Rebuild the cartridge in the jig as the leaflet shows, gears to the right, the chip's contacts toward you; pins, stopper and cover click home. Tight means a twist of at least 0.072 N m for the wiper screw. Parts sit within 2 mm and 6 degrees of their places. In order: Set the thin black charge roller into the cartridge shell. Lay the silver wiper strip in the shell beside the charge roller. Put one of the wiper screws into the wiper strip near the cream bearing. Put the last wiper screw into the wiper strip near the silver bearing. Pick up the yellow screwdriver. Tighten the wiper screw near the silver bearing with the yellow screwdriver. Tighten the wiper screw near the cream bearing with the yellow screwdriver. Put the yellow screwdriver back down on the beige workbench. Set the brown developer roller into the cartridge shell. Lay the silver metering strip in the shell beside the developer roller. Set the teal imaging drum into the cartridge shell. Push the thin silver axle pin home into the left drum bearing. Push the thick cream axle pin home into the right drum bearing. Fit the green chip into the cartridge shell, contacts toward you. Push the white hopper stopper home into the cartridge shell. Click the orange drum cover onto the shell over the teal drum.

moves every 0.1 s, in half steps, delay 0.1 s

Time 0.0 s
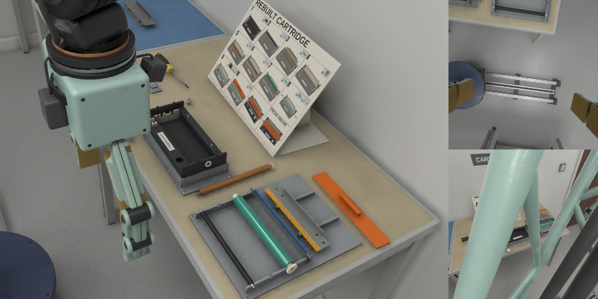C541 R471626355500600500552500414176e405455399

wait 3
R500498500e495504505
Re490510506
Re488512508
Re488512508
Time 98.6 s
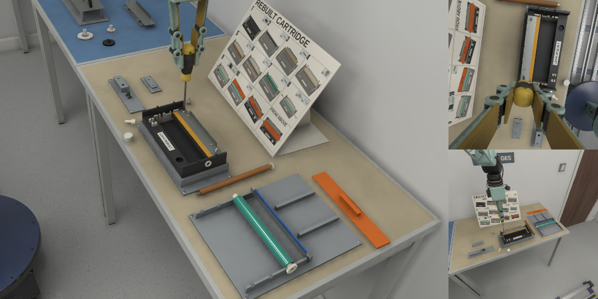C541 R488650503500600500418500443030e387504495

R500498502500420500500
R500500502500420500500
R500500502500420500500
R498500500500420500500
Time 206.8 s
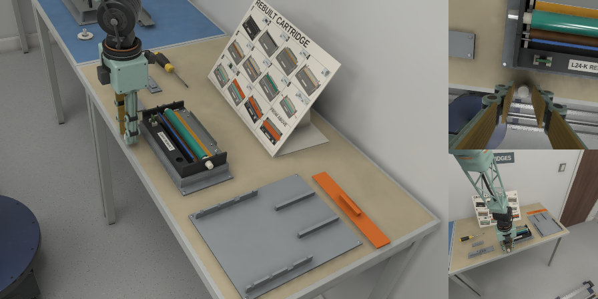C541 R452699484500600500551500414036e397510485

hold
hold
hold
hold
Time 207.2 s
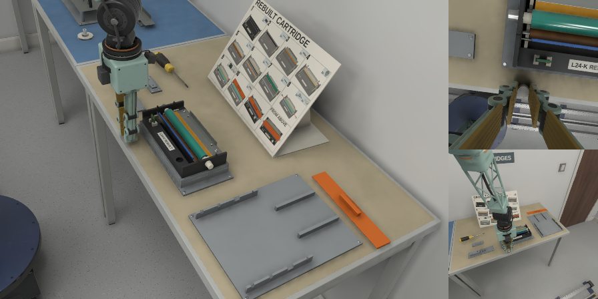C541 R452699484500600500551500414022e397510485

hold
R502476500
R502448500
R503420497
R512414490
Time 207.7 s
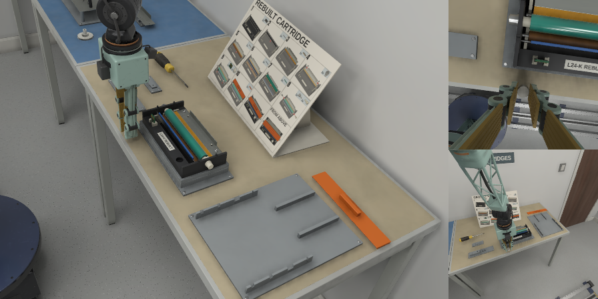C541 R452694484500600500551500414022e392507485

R535424469
R565448446
R587476429500500502500
R595494422
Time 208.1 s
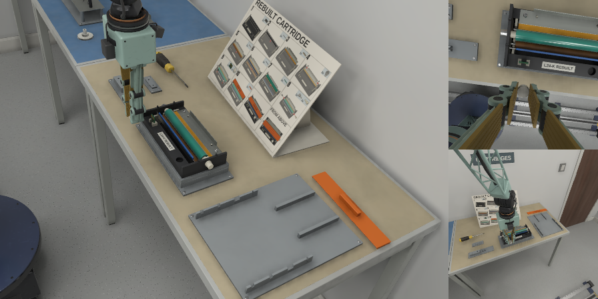C541 R459678478500600501552501414022e384503483

R597504421
R595506422
R582516434
R564530448
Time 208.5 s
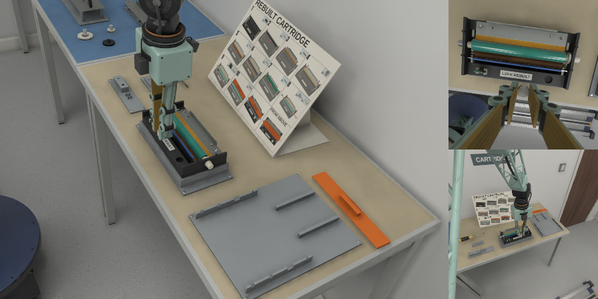C541 R479677461498600501551502414022e397511474

R538538467
R516538485
R503524497
hold
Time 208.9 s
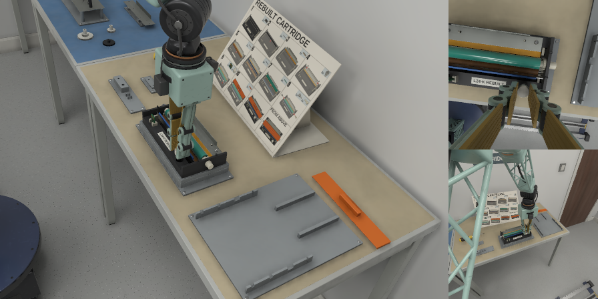C541 R488684454499600501551501414022e406517470

hold
hold
R500506500
R500510500
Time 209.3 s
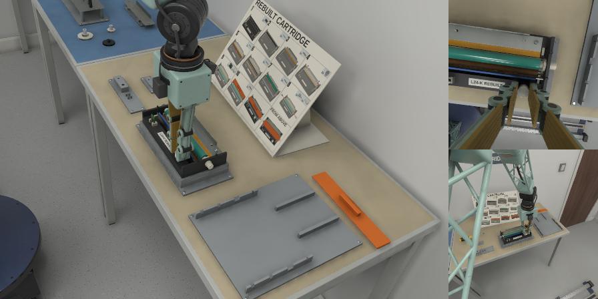C541 R488685454500600500552500414022e406517470

R500514500
R500512500
R500512500
R500510500
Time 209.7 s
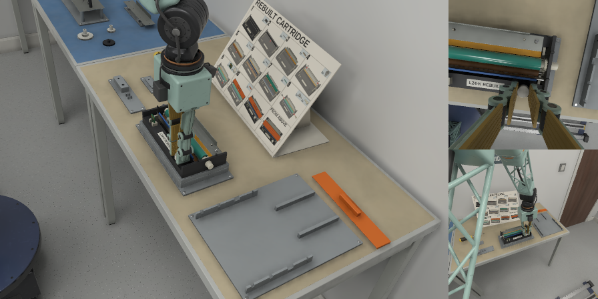C541 R488687454500600500552500414022e407518470

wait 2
R500512500
R500518500
R502524500
R500530500
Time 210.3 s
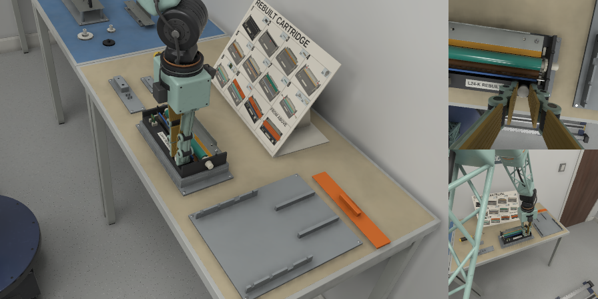C541 R488688454500600500552500414022e408519469

hold
R500526500
R500514500
R500504500
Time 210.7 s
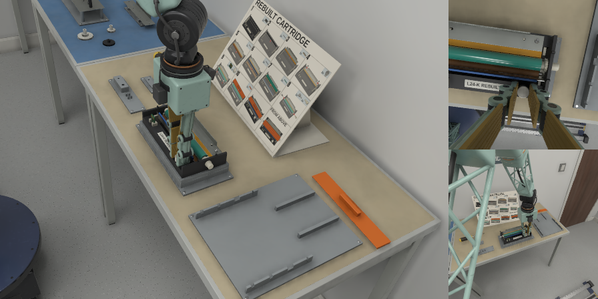C541 R488689454500600500552500414022e408519469

R500502500
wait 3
R500502500500500500510
R500502500500500500508
hold
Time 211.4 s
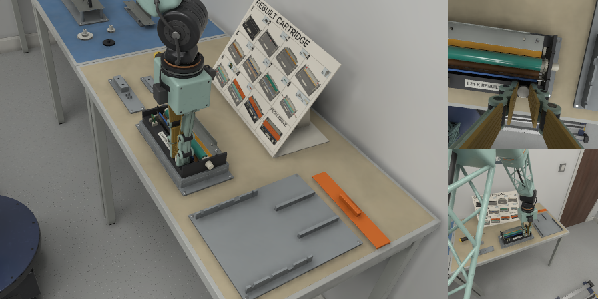C541 R488689454500600500552500414022e408519469

hold
R500502500500500500497
hold
hold
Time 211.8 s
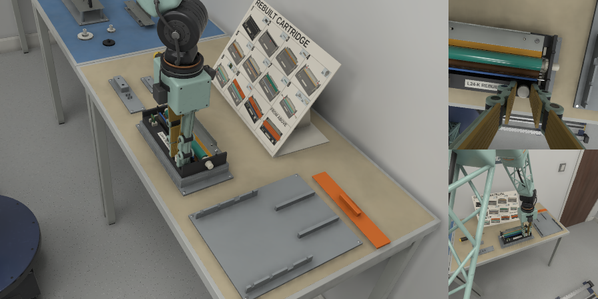C541 R488689454500600500552500414027e408519469

hold
R504478499500498500500
R515456497498494500500
R549448492494478499500
R585464486492462498500
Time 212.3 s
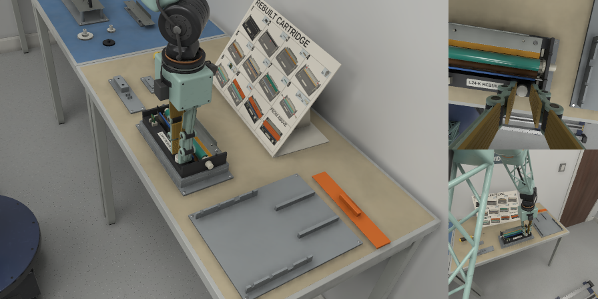C541 R490684454500600500553499415027e406517470

R611484479488450497500
R620494475486446497500
R626502476484446497500
R626504474483446494500
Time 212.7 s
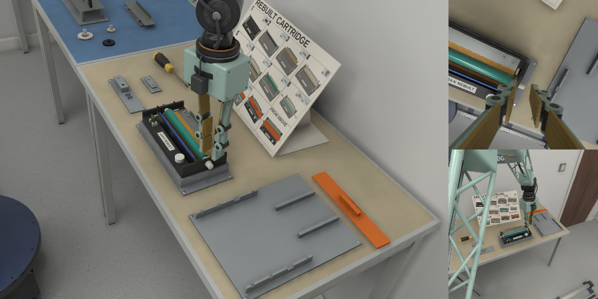C541 R511678450502600493578494438027e415524471

R628502475481446494500
R626502474480448496500
R628502475478448495500
R628504475478448495500
